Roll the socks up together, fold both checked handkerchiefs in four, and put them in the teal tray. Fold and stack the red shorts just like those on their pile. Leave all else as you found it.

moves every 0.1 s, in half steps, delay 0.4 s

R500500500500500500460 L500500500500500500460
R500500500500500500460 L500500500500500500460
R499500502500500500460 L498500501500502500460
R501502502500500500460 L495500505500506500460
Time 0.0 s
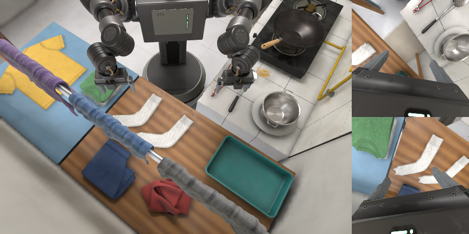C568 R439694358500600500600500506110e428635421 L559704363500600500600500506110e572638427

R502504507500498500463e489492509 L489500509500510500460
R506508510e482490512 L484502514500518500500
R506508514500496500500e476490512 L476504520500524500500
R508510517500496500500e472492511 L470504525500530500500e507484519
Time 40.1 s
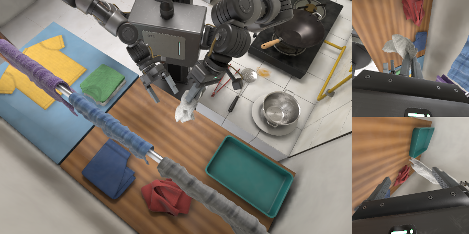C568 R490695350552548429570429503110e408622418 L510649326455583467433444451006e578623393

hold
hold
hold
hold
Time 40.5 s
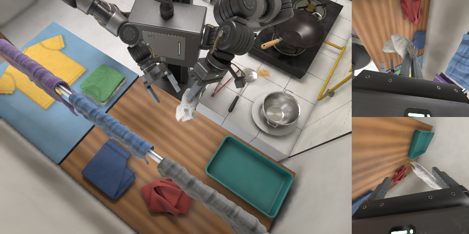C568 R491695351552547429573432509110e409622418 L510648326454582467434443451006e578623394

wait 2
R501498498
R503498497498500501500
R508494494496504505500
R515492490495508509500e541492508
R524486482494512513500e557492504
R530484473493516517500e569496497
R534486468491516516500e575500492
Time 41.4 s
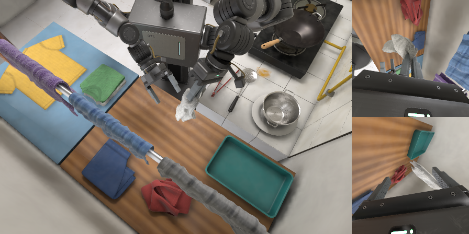C568 R491695350551547428574433509110e410622418 L510648325454582467434443451006e578623394

R535492466492514514500e574504494
R529500465495510511500e563508491
R522506465496508507500e550512485
R517514463e534516476
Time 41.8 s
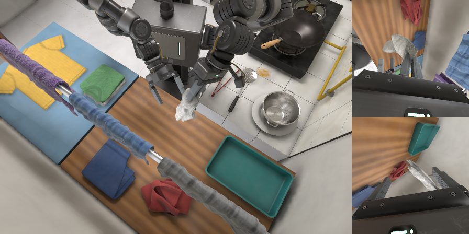C568 R497692345540548422581441505110e423621418 L510648326454582467434443451006e578623394

R515520463
R514522465
R513518468500500500500
R509514476
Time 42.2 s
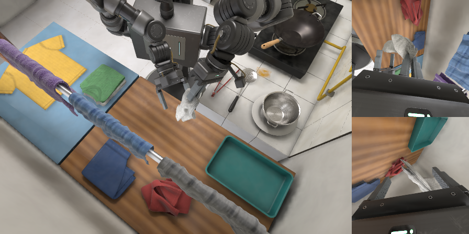C568 R502693338532548419584446502110e433623415 L510648326454582467434443451006e577623394

R507510483
R503506490
R502502494
R501500498
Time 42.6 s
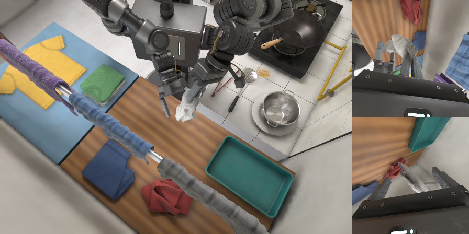C568 R504696332532548419584446501110e435626411 L510648325454582467434443451006e578623394

hold
hold
R500500500500500500460
R500500500500500500460
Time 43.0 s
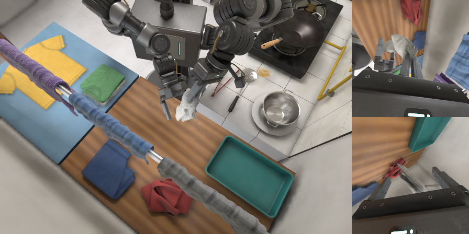C568 R505698330532548419584446501110e436628409 L510648326454582467434443451006e578623394

R500500500500500500460
R499500502500500500460
R499500502500500500460
R500498500500500500460
R500498500500500500460
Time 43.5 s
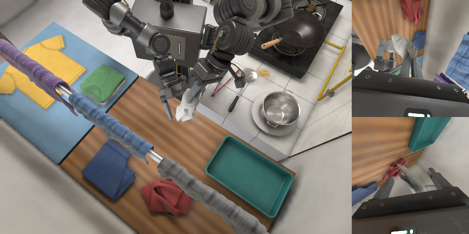C568 R505698330532548419584446501077e436628408 L510648326454582467434443451006e578623394

R500500500500500500466
hold
R500500500
hold
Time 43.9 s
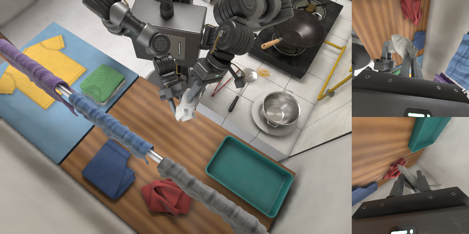C568 R505698330532548419584446501027e436628409 L510648326454582467434443451006e578623394

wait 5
R500500500501502498500
R500498500502502494500 L498500499
R500498500504506487500 L498502499
R500498500507512477500
R500498500509516469500 L498504501
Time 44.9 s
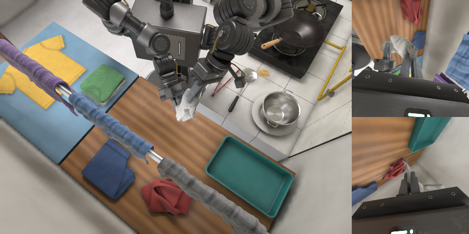C568 R505698330532548419584446501004e436628408 L510648326454582467434443451006e578623394

R501498498510516465500 L498506501
R501498498510516463500 L496506501499500502500
R501498498510518463500 L496506499
R500498500510518463500 L498506499
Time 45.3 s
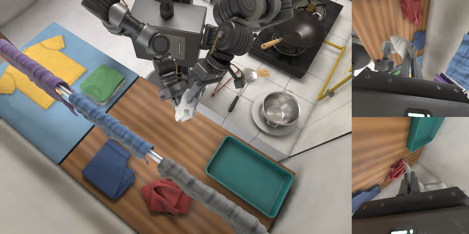C568 R505697330533547418576435493004e435628407 L510648325454582467434443451006e578623393

R501496498512518466500 L500504500
R501496498512516464500 L498504501
R501496498510516463500 L496504501498500499500
R500498500510514463500e490506491 L496504501
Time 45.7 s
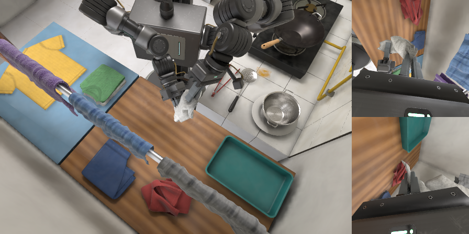C568 R505697330535544417556420480004e432630404 L510650325454582467434443451006e579624393

R502498501512514464500 L498504501
R502498499512516464500 L498504501
R501498498512516464500 L498504501
R501496498512516464500 L498504501
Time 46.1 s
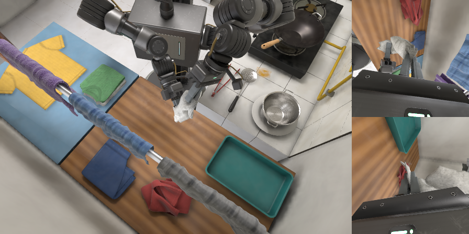C568 R505696329536542417533411469004e430632402 L509651325454582466434443451006e580625392

R501496498512514464500 L498504501
R500498500512514464500 L498504501
R500498500513514462500 L498504499
R501498498513514462500 L496504499
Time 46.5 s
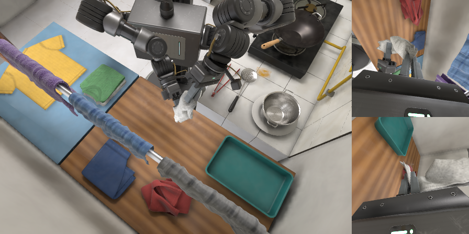C568 R506696329538540416510409460004e429633400 L509652326454582466434443452006e580625392

R501498498512514464500 L496504501
R501496498512512464500 L498504501
R500496500512512464500 L498504501
R500496500513512462500
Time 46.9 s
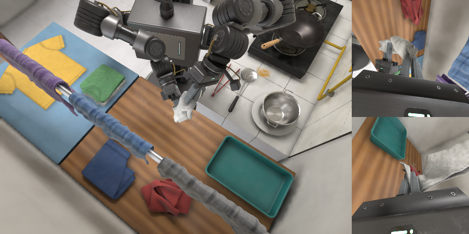C568 R506696329539538416480415452004e426636397 L508652326454582466434443452006e580625391

R502498499515512463500e492510491 L496504501
R502498499515512463500 L498504501
R501496498514512465500 L498506501
R500498500514512465500 L498504499
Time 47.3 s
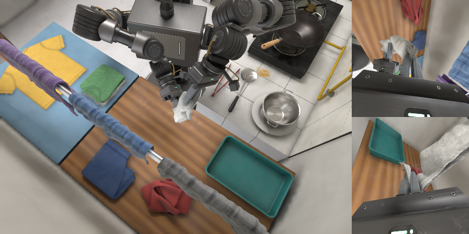C568 R506695329541535416456427448004e423639394 L508653326454582466434443452006e581626391

R501498498515512463500 L496504499
R501498498515512463500 L496504499
R501496498515510463500 L498504501
R500496500515510463500 L498504501
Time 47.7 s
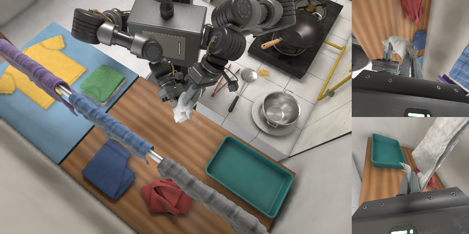C568 R506694328543533416436445446004e421641392 L507654326454582466434443452006e581626390

R500496500515510463500 L498504499
R500498500515510463500 L498504499
R502498499515510463500 L498504499
R502498499515510463500 L498504501
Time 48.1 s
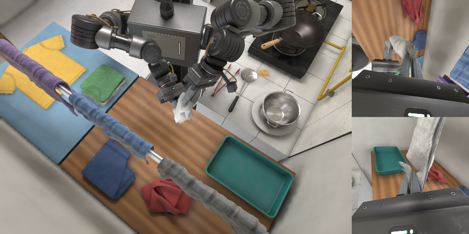C568 R506694328544530416421469447004e418645389 L507655326454582466434443452006e581626390

R501498498515510463500e490514491 L496504501
R500496500515508463500 L496504501
R500496500517508463500 L496504501
R501496498517508463500 L498504499
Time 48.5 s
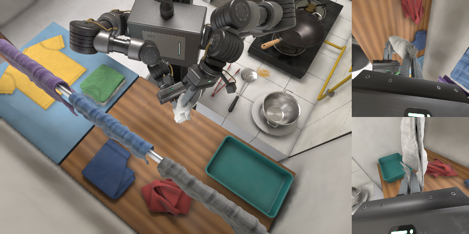C568 R507694328546528415413492451004e417648387 L506656326454582466434443452006e581627390

R501498498517508463500 L498504499
R502498499517508463500 L498504499
R500498500517506463500 L496504499
R500498500517506463500 L496504499
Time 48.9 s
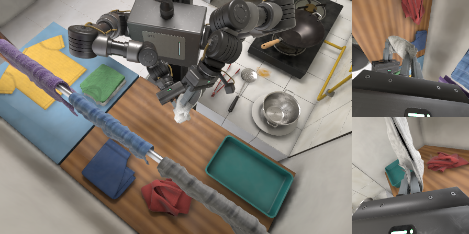C568 R507693328547525415412519457004e415651385 L506657326454582466434443452006e581627389

R500498500517506463500 L496504499
R501498498517508463500 L498506499
R502496499517506463500e492518491
R502498499519506464500 L499504502
